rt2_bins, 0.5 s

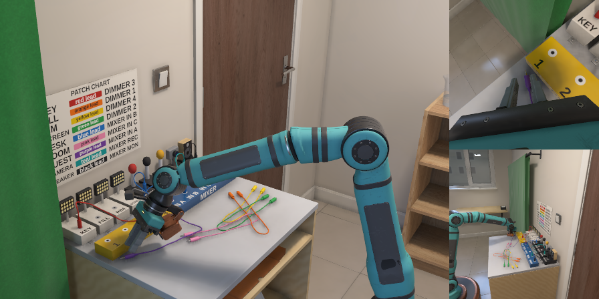R 524 641 47, 5 57 -82, 100 -9 0, 26. Camera -710 1126 949, 76 -50 -41, -54 -84 2

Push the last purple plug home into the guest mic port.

0 131 128 114 128 128 129 196
